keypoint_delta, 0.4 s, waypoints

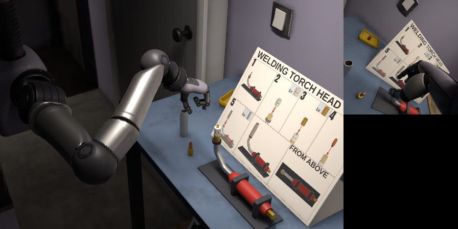R 63 718 1032, 11 99 5, 95 -12 29, 16, tips 13 19 104, 13 60 105, 5 37 62, -8 34 56. Base. Camera 894, 0 58 81, 100 1 0

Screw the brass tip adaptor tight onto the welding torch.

R499612520475498478475506500t500499500i500500500m500500500r500500500 B500500500
